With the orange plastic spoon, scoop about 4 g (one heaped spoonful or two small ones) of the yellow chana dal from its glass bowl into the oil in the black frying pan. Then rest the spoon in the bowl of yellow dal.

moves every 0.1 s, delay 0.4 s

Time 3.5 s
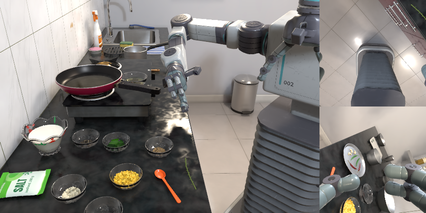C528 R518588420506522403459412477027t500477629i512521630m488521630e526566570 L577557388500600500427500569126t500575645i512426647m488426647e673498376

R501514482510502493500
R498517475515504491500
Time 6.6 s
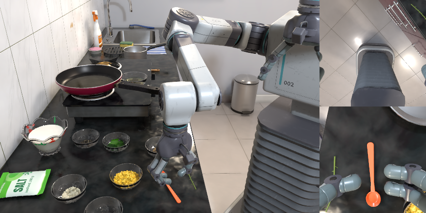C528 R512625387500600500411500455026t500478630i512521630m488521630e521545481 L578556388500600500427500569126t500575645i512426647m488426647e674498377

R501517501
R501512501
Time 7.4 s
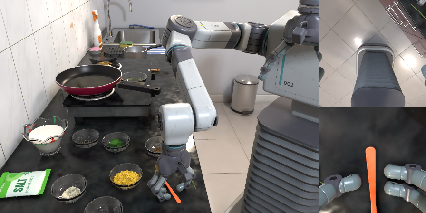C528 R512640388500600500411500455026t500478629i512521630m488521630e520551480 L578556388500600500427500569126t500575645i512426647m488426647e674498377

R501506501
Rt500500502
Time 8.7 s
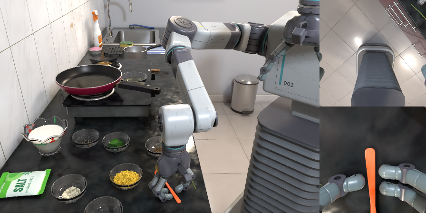C528 R512640388500600500411500455014t500483630i512514631m488514630e520551480 L578556388500600500427500569126t500575645i512426647m488426647e674498377

R501498501t500500499i500499499m500500499
Rt500503497i500498498m500498498
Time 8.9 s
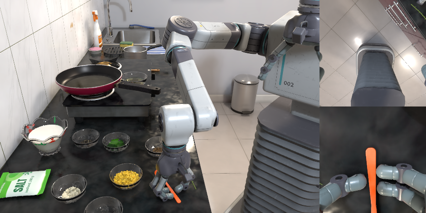C528 R512640388500600500411500455009t500485630i512511631m488511630e520551480 L578556388500600500427500569126t500575645i512426647m488426647e674498377

hold
Rt500504498i500497499m500497499
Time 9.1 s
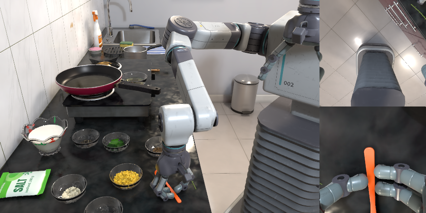C528 R512639388500600500411500455006t500486630i512509631m488509631e520551481 L578556388500600500427500569126t500575645i512426647m488426647e674498377

hold
R501496501t500504498i500496498
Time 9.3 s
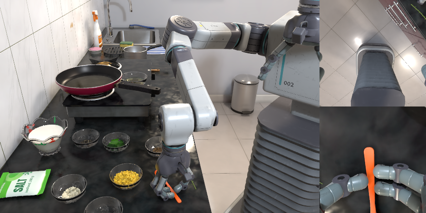C528 R512639388500600500411500455005t500486629i512509630m488509630e520551481 L578556388500600500427500569126t500575645i512426647m488426647e674498377

R501491500t500505498m500496499e502497498
R499479500497498499500e500490503
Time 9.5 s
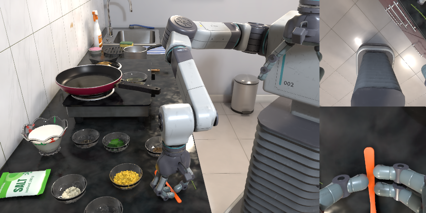C528 R512639388500600500411500455005t500487629i512509630m488509630e520551481 L578556388500600500427500569126t500575645i512426647m488426647e674498377

R499469500494496498500t500506497i500494498m500495498
R497465500491494495500t500507496i500494497m500494497
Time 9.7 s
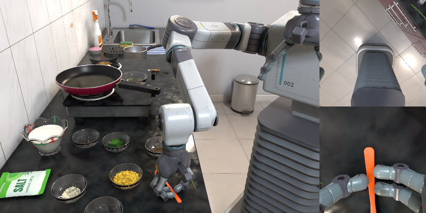C528 R512639388500600500411500455005t500487629i512509631m488509630e520551481 L578556388500600500427500569126t500575645i512426647m488426647e674498377

R496466499489491493500
R493469499488490492500
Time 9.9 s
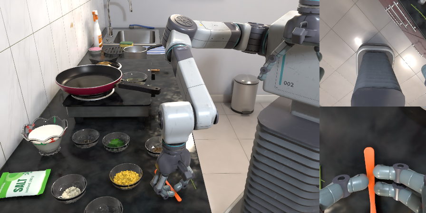C528 R512636388501600498411500454005t500487630i512509631m488508631e520549482 L577557388500600500427500569126t500575645i512426647m488426647e674498377

R493475500488490492500
R492479501488490491500
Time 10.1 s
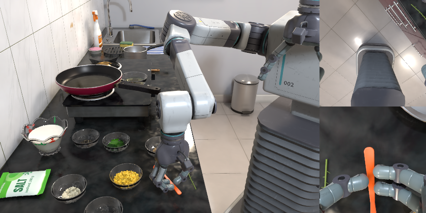C528 R512629388504600492413500450005t500487630i512509631m488508631e518546486 L578556388500600500427500569126t500575645i512426647m488426647e674498377

R492480501488490490500
R492482501488491490500
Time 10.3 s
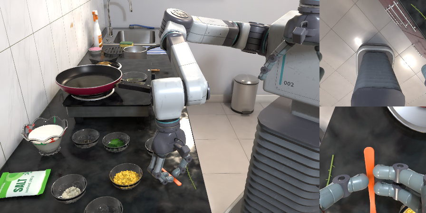C528 R510622387510598484417500444005t500487630i512509631m488508631e516546491 L578556388500600500427500569126t500575645i512426647m488426647e674498377

R491483501489491490500e497510505
R490486502490490490500e499510500
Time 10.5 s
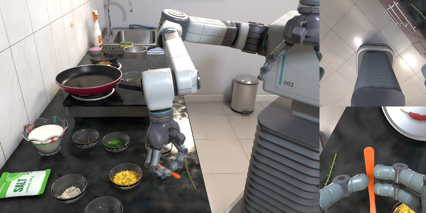C528 R508618387518596477421500438005t500487630i512509631m488508631e514548495 L577557388500600500427500569126t500575645i512426647m488426647e674498377

R489487501489490489500
R488490501490490488500
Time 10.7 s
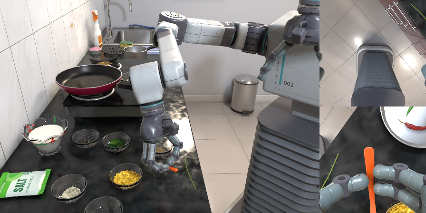C528 R507614387527592470426499433005t500487630i512509631m488508631e513550499 L577556388500600500427500569126t500575645i512426647m488426647e674498377

R488493502491491489500
R489494501492491489500
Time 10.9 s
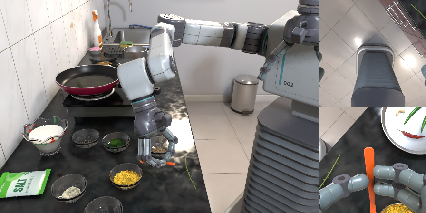C528 R505611387535587465431499428005t500487630i512509631m488508631e513552499 L577556388500600500427500569126t500575645i512426647m488426647e674498377

R490497501493492491500 L502499500
R493499500495495493500
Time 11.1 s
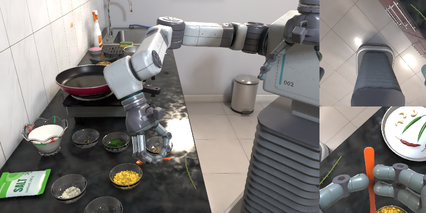C528 R502609387545581462436500423005t500487630i512509631m488508631e513555499 L578556388500600500427500569126t500575645i512426647m488426647e674498377

R496500501498497496500
hold
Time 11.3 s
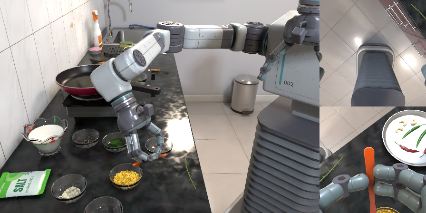C528 R499608387554574460441500419005t500487630i512509631m488508631e513558496 L577557388500600500427500569126t500575645i512426647m488426647e674498377

hold
hold
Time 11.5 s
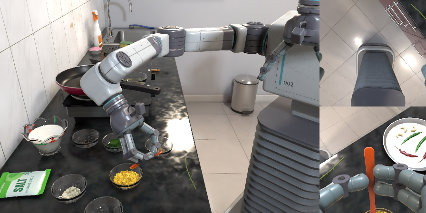C528 R497608387560569460445499417005t500487630i512509631m488508631e514561493 L577557388500600500427500569126t500575645i512426647m488426647e674498377

hold
L501499500
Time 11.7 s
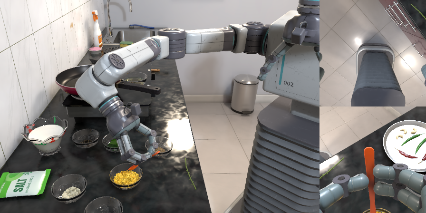C528 R497608387561568460446500416005t500487630i512509631m488508631e514561491 L578557388500600500427500569126t500575645i512426647m488426647e674498377

R503497500
hold
R502497501
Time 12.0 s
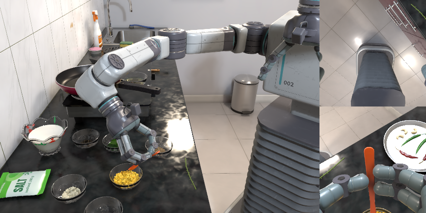C528 R497608387561568460446500416005t500487630i512509631m488508631e514561491 L578557388500600500427500569126t500575645i512426647m488426647e674498377

hold
hold
R501504499499500499500
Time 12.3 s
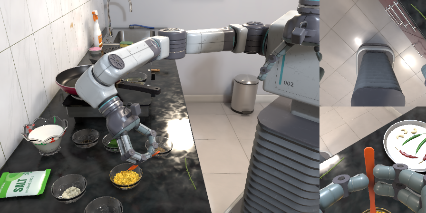C528 R497608387561569461446500416005t500487630i512509631m488508631e514561491 L577557388500600500427500569126t500575645i512426647m488426647e674498377

R501510498
R501515498499501499500
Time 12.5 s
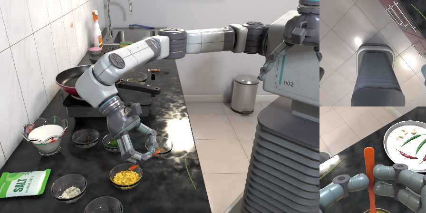C528 R497607387561569461446500416005t500487630i512509631m488508631e514561491 L577557388500600500427500569126t500575645i512426647m488426647e674498377

R500515499498501499500
R499514501498500498500
R499511502
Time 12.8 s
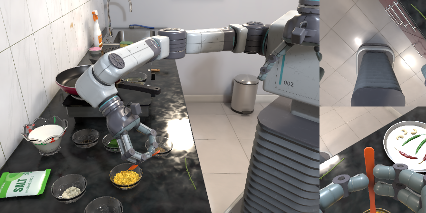C528 R497609387562568460446500416005t500487630i512509631m488508631e515562490 L578557388500600500427500569126t500575645i512426647m488426647e674498377

R498509504
R496508505e503502492
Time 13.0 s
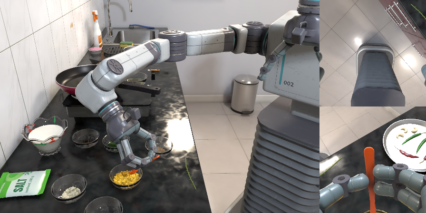C528 R497612386562567459445499416005t500487630i512509631m488508631e515564490 L577557388500600500427500569126t500575645i512426647m488426647e674498377

R493505506e504500490
R492502507
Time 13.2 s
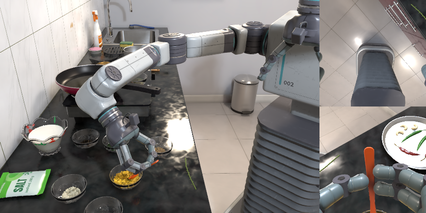C528 R496615386563565458446499416005t500487630i512509631m488508631e515566489 L577557388500600500427500569126t500575645i512426647m488426647e674498377

R492500507
R492499507
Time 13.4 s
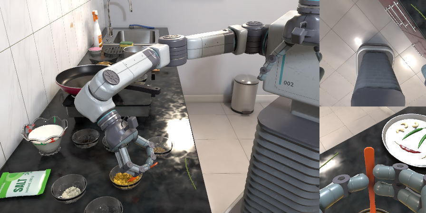C528 R495618387563565458446499416005t500487630i512509631m488508631e515567489 L577557388500600500427500569126t500575645i512426647m488426647e674498377

R493499507502500503500
R494499506504500505500
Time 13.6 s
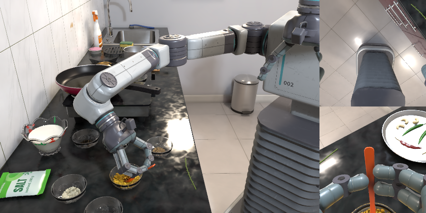C528 R493619388563565458446499416005t500487630i512509631m488508631e516566488 L578557388500600500427500569126t500575645i512426647m488426647e674498377

R498500503505500508500
R503502500505500509500
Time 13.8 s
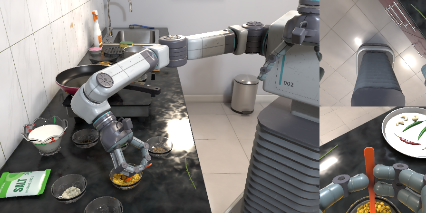C528 R491619389563565458446499416005t500487630i512509631m488508631e516567487 L577557388500600500427500569126t500575645i512426647m488426647e674498377

R506503499506501510500
R507503498506501510500
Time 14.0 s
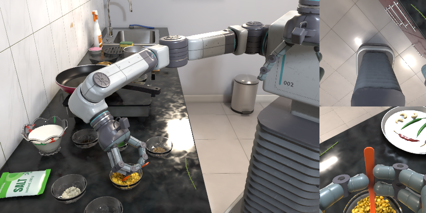C528 R489620391562568460446499416005t500487630i512509631m488508631e516566487 L577557388500600500427500569126t500575645i512426647m488426647e674498377

R507504498506500510500
R506505498506500510500
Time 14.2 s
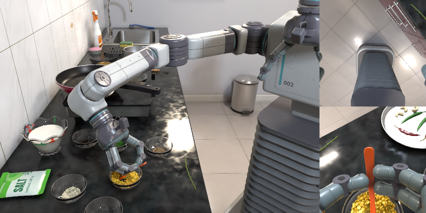C528 R488620391558572462446499416005t500487630i512508631m488508631e515565488 L577557388500600500427500569126t500575645i512426647m488426647e674498377

R506504498506500510500e502492493
R506505498506500510500e503491492
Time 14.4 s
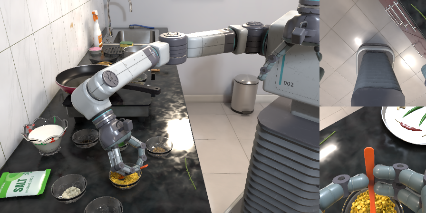C528 R489621391552578465445499416005t500487630i512508631m488508631e515563490 L577557388500600500427500569126t500575645i512426647m488426647e674498377

R506504497506500510500
R507504498506500510500
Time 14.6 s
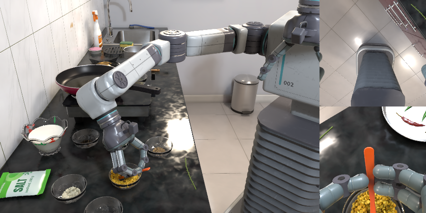C528 R490623390547583469445499416005t500487630i512508631m488508631e515562490 L577557388500600500427500569126t500575645i512426647m488426647e674498377

R506503498506500510500
R506503498506500510500
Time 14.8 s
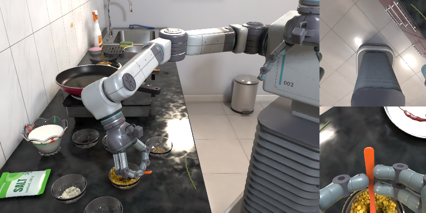C528 R491624390541587472445499416005t500487630i512508631m488508631e515560489 L577557388500600500427500569126t500575645i512426647m488426647e674498377

R507501497506500510500
R508499497506500510500
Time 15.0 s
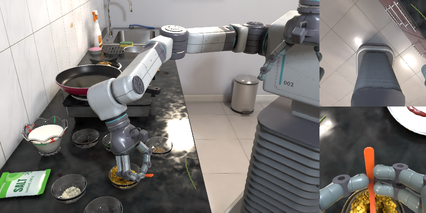C528 R492626389534591476445499416005t500487630i512508631m488508631e515558489 L577557388500600500427500569126t500575645i512426647m488426647e674498377

R508496496506500510500
R509494496507500510500
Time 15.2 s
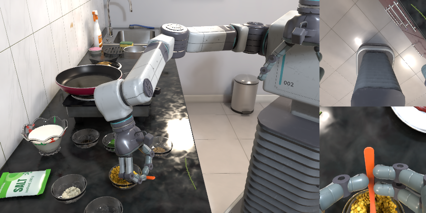C528 R492627389528594481446499416005t500487630i512508631m488508631e516557488 L577557388500600500427500569126t500575645i512426647m488426647e674498377

R508493496505500508500
R507495498503500506500
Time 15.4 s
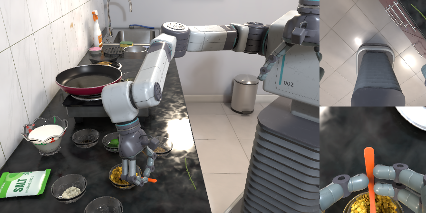C528 R493627388521597485446498416005t500487630i512508631m488508631e517555486 L577557388500600500427500569126t500575645i512426647m488426647e674498377

R503497500502500503500
hold
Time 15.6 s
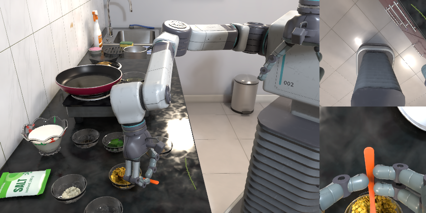C528 R495627387514598489446498416005t500487630i512508631m488508631e518553484 L577557388500600500427500569126t500575645i512426647m488426647e674498377

hold
hold
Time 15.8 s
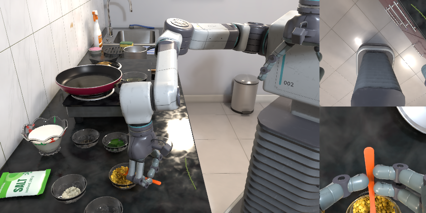C528 R496626386508599493446498416005t500487630i512508631m488508631e518552483 L578557388500600500427500569126t500575645i512426647m488426647e674498377

hold
hold
